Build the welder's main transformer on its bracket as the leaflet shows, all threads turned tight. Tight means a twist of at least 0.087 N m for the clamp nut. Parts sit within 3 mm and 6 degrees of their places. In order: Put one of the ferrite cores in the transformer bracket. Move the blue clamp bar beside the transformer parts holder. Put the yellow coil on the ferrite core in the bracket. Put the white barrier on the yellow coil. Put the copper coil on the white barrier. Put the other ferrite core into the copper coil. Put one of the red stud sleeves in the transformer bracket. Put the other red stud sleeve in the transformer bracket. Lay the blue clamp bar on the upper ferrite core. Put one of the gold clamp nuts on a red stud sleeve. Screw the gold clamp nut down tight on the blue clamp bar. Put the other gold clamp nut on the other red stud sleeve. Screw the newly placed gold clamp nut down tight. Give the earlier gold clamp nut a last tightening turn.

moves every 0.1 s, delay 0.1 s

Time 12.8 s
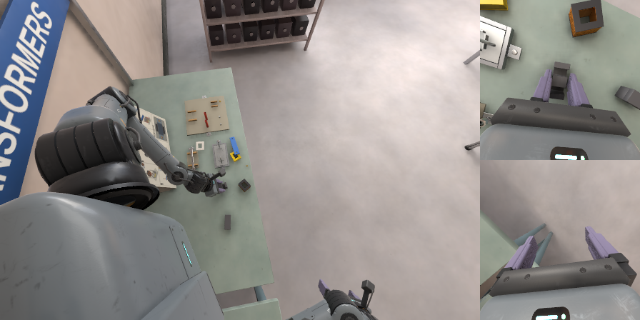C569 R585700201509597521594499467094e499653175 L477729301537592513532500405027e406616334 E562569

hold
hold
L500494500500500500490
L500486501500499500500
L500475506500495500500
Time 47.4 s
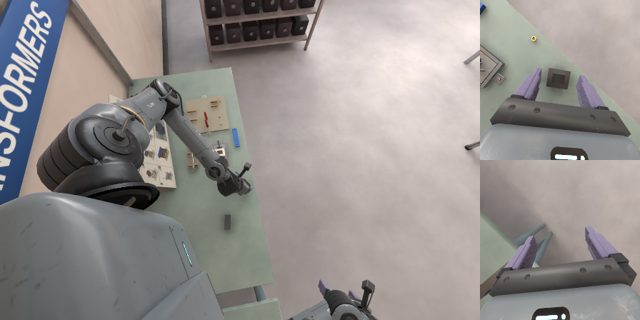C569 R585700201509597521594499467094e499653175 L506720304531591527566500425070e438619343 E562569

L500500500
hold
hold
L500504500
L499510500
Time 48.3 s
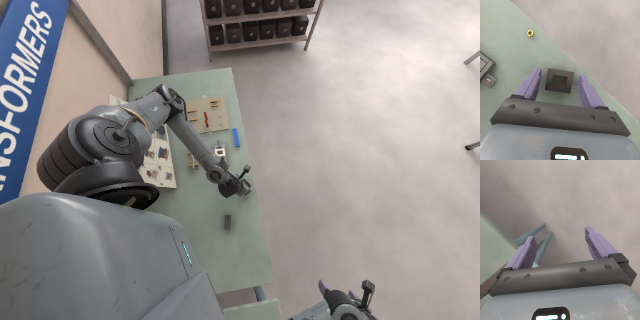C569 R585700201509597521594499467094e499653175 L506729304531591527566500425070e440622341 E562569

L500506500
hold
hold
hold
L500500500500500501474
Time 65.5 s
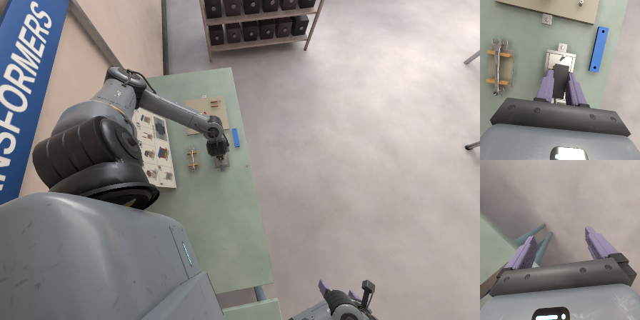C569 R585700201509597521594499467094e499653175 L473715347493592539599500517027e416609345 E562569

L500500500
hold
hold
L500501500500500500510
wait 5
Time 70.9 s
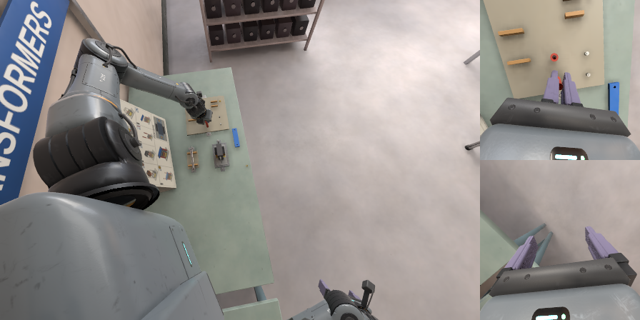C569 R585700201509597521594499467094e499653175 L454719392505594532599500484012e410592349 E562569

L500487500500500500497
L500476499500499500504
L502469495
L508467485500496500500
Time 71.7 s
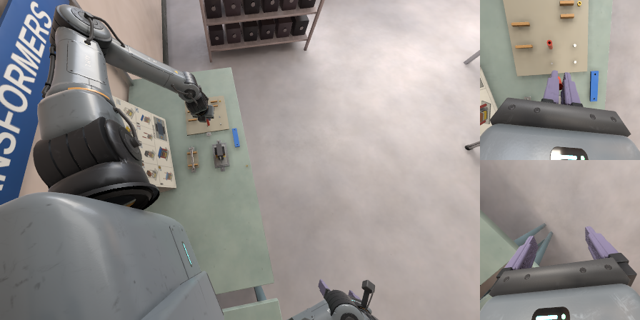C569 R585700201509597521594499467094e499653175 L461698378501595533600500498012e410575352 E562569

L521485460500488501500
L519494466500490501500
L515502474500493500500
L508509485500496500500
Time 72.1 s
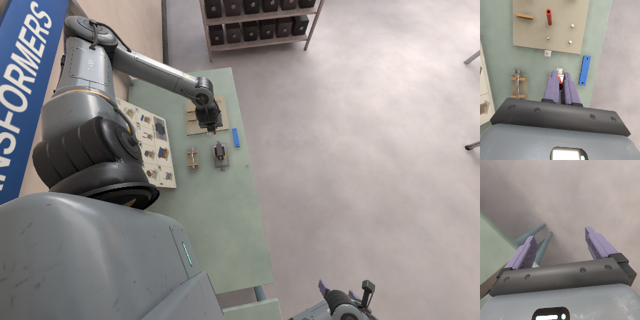C569 R585700201509597521594499467094e499653175 L470693363495594533599500514012e412586352 E562569

L503512495500498500500
L500509499
hold
hold
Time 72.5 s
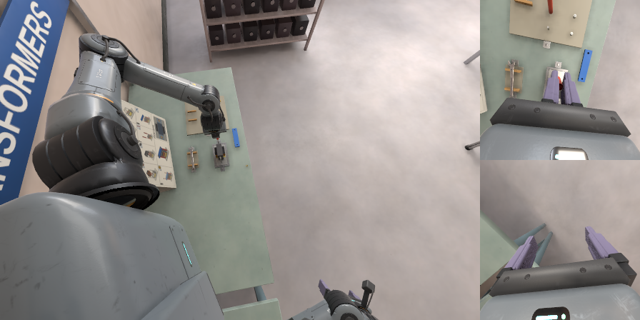C569 R585700201509597521594499467094e499653175 L471696360495594533599500517012e413590351 E562569

hold
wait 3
L500501500
L500502500
L500504499
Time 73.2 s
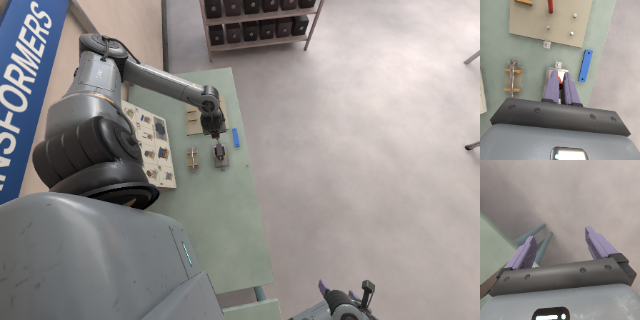C569 R585700201509597521594499467094e499653175 L471697360495594533599500517012e413590351 E562569

L500504499
L500504500
L500504500
L500503500
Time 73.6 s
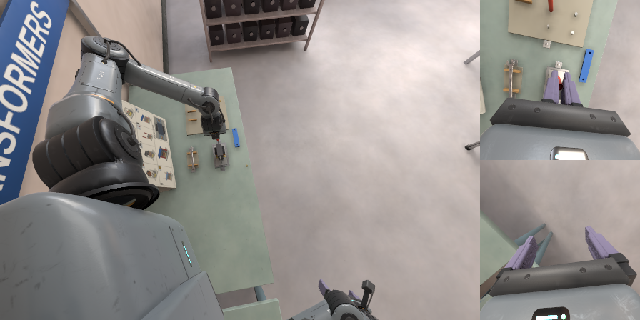C569 R585700201509597521594499467094e499653175 L471699360495594532599500517012e413591351 E562569

L500503500
L500503500
L500502500
L500502500
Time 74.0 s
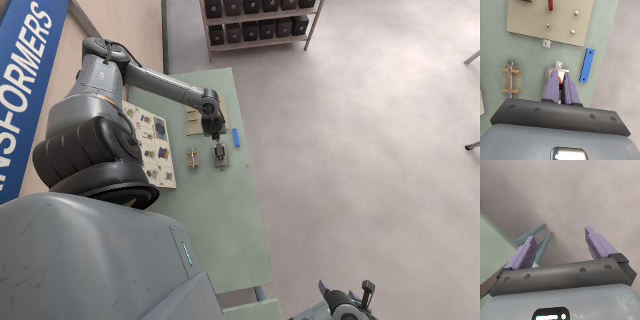C569 R585700201509597521594499467094e499653175 L471700360495594533599500517012e413592351 E562569

hold
hold
hold
L500504501
L500510500
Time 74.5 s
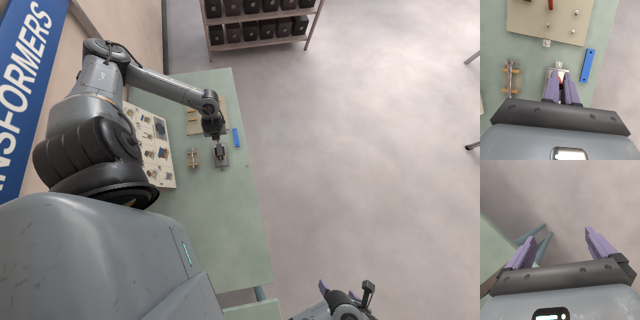C569 R585700201509597521594499467094e499653175 L471700360495594533599500517012e413592350 E562569

L500519500
L500527500
L500531500
L500529500
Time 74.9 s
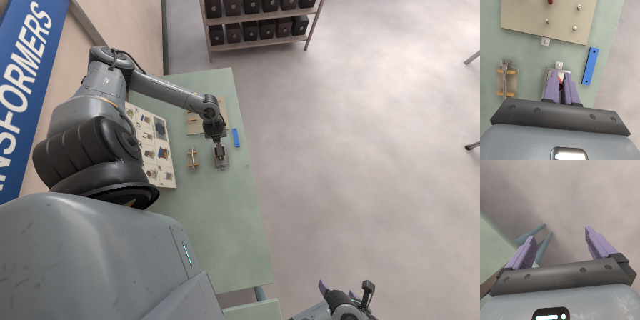C569 R585700201509597521594499467094e499653175 L471710360494594532599500517012e414600348 E562569

L500521500
L500513500
L500506500
hold
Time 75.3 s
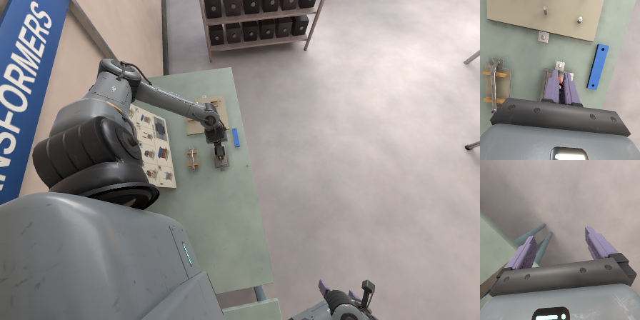C569 R585700201509597521594499467094e499653175 L471718360495594533599500517012e415604346 E562569

hold
L500500500500500500512
hold
hold
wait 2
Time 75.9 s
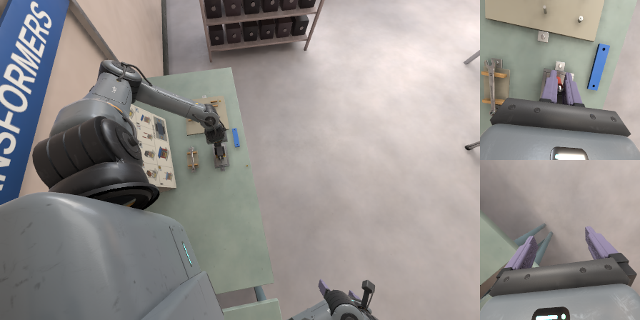C569 R585700201509597521594499467094e499653175 L471719360495594533599500517024e415604346 E562569

hold
L500499500
L500493500
L500485501
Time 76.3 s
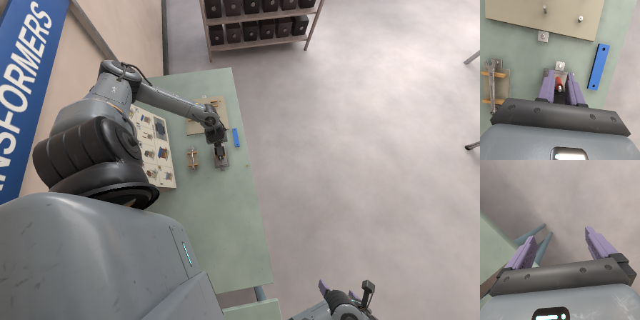C569 R585700201509597521594499467094e499653175 L471718360495594533599500517024e415603347 E562569

L498477505499499500500
L495472512499498500500
L488475526499496500500
L481481538498494500510
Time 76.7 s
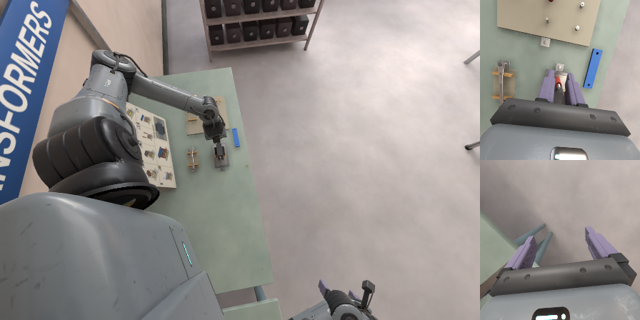C569 R585700201509597521594499467094e499653175 L470708364494595532598500519024e413594350 E562569

L478486545498493500500
L478491548498493499500
L477496548498492499500
L478499546498492500500
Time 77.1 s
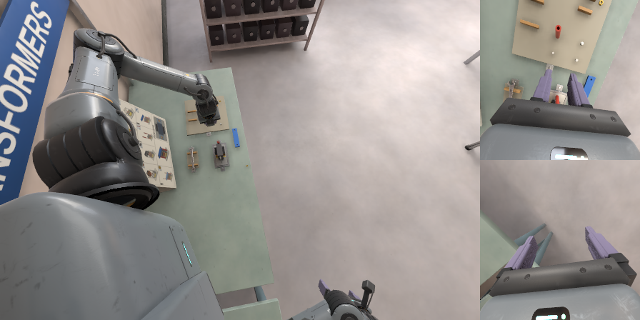C569 R585700201509597521594499467094e499653175 L460702384492596528596500530034e411585352 E562569

L482506539499494500500
L486513531499496499500
L491516517499497500500
L497514506
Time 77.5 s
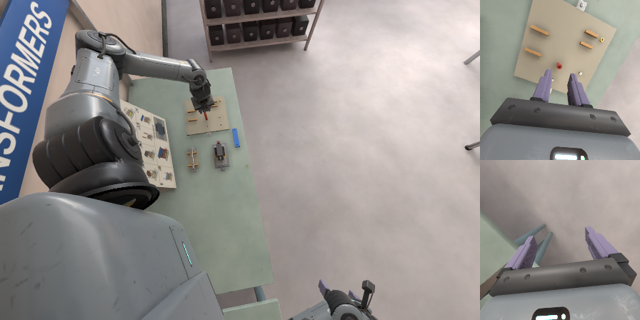C569 R585700201509597521594499467094e499653174 L452706400490596525593500538034e413591351 E562569

L500509501501500500500
hold
hold
hold
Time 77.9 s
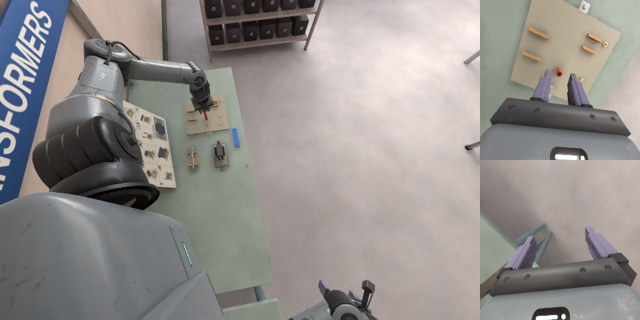C569 R585700201509597521594499467094e499653175 L452709401490596525592500538034e413592351 E562569

hold
L500505500
L499510500
L500517499
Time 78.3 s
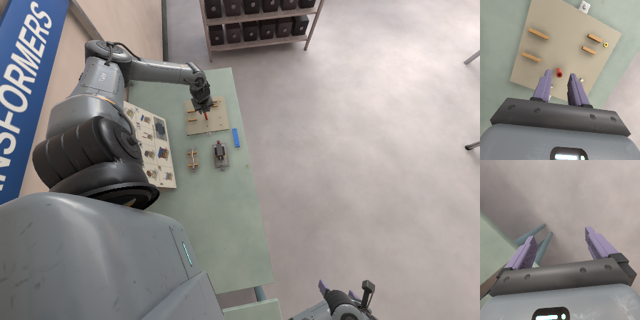C569 R585700201509597521594499467094e499653175 L452711400490596525592500538034e414594350 E562569

L500521499
L500518499
L500512500
L500506501
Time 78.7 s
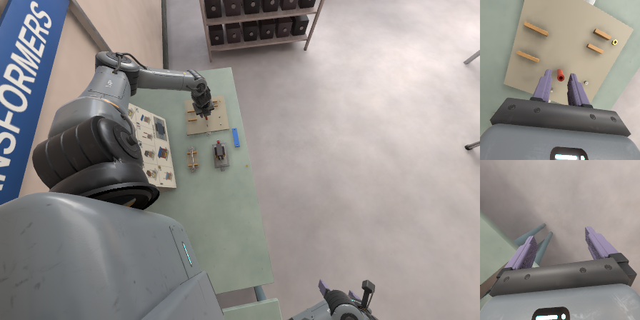C569 R585700201509597521594499467094e499653175 L452719400490596525592500538034e416600349 E562569

hold
hold
hold
L500500500500500500476
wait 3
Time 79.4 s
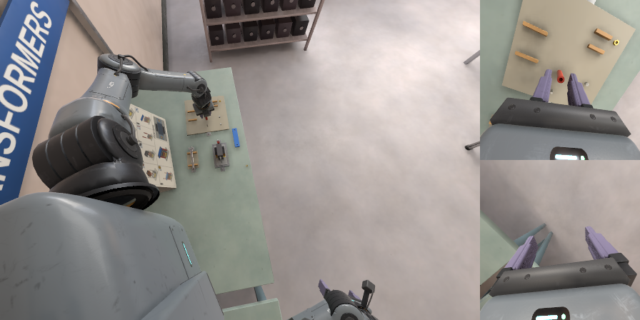C569 R585700201509597521594499467094e499653175 L452719400490596525592500538034e416601349 E562569

hold
hold
L500500500500500500496
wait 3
L500494500
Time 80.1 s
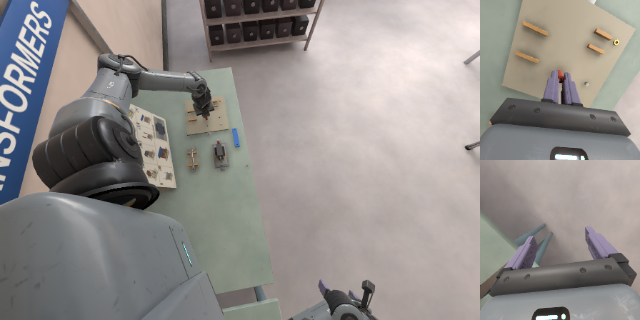C569 R585700201509597521594499467094e499653175 L452719400490596525592500538012e416601349 E562569

L500487500
L500478499
L502472495
L506472484499502500500
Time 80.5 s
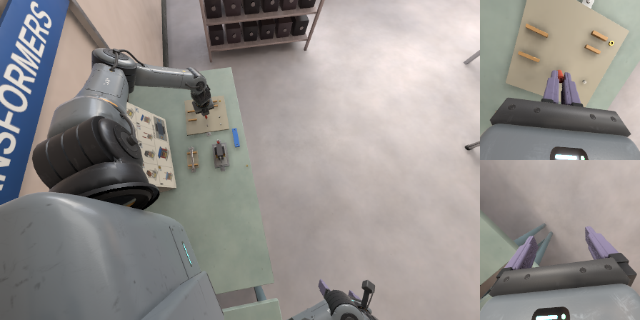C569 R585700201509597521594499467094e499653175 L452712400490596525592500538012e413593350 E562569

L511474471499503500500
L514479461500503500500
L516482456500504500500
L516485453499505500500
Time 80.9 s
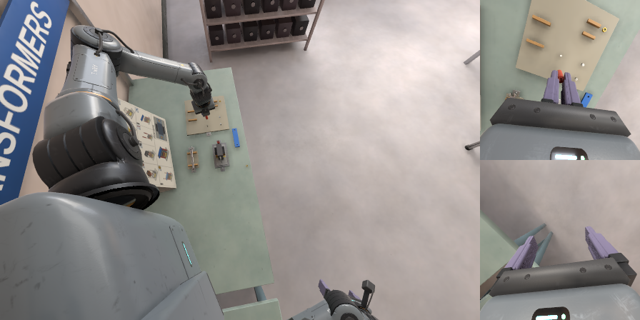C569 R585700201509597521594499467094e499653175 L457701386491596526594500534012e411582352 E562569

L516487453499504500500
L517488453500504500500
L518489454500505500500
L517490453500505500500
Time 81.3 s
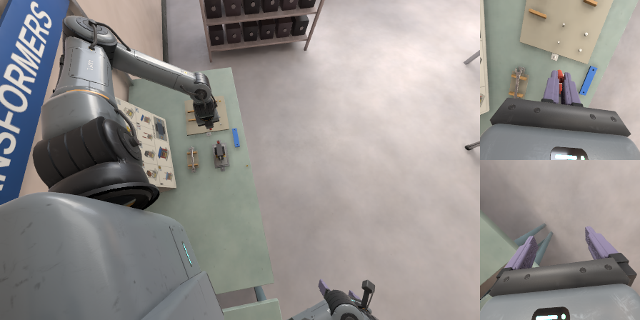C569 R585700201509597521594499467094e499653174 L464695365493596526596500527012e411582352 E562569

L517491453500504500500
L517494454500504500500
L516497457500504501500
L513502462500504501500
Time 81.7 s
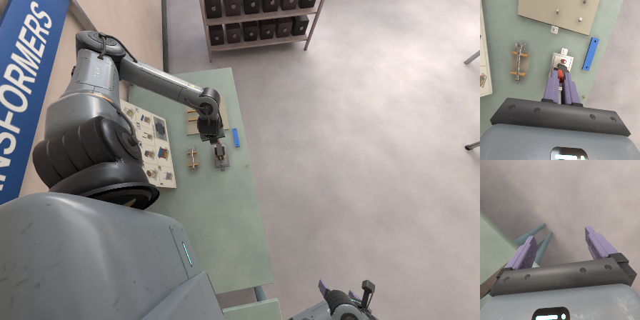C569 R585700201509597521594499467094e499653175 L472692344495596527598500521012e414594350 E562569

L511508470500503500500e516527495
L506512483e512514498
L502512495e506506499
L500507499e502501500
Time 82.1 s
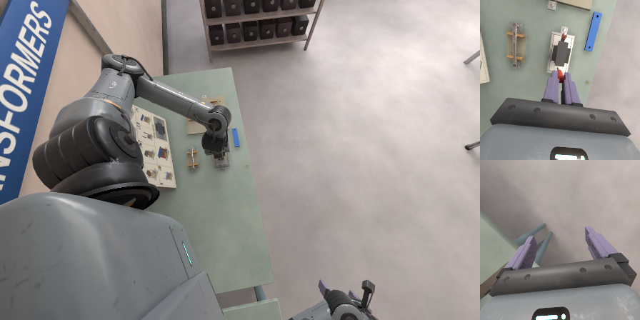C569 R585700201509597521594499467094e499653175 L476695334495596527599500517012e419602349 E562569

hold
hold
hold
hold
hold
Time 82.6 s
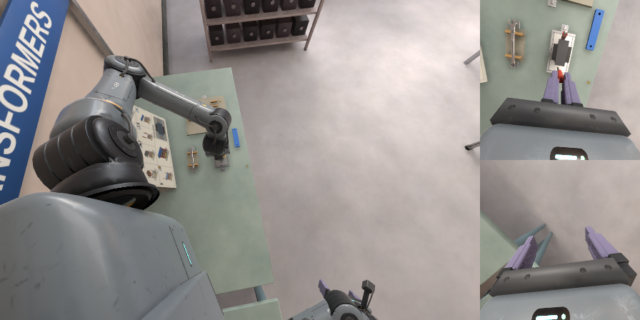C569 R585700201509597521594499467094e499653175 L476696333495596527599500517012e419602349 E562569

hold
L500501500
L500503499499500500500
L500505499
L500505500499500500500
L500504500
